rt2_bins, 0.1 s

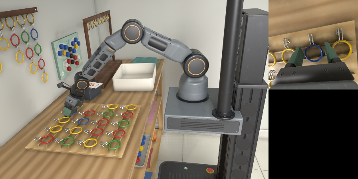R 674 101 34, 50 1 -87, 0 -100 -1, 64. Base. Camera 95 1028 580, 22 -89 -40, -98 -21 -7

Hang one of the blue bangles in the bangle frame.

0 128 127 128 128 128 128 95 128 128 128
